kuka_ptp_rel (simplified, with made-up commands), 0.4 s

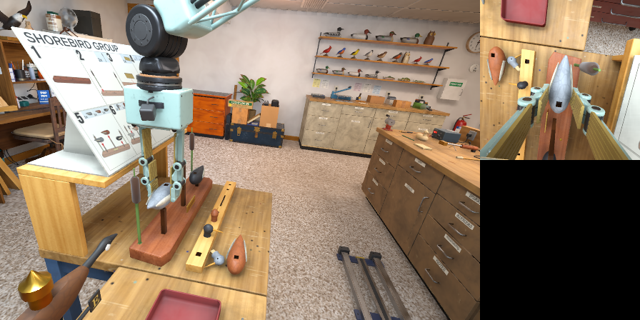R joints 15 62 56 0 62 -106, 1026 -262 958, 0 0 -100, 100 2 0, 44. Torso joints 186. Camera 780 215 1254, 12 -92 -37, -98 -17 9

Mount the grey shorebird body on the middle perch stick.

PTP_REL {A1 -0.01, A2 0.31, A3 -0.01, A4 -0.01, A5 -0.28, A6 0.01}
GRIP(34.2)
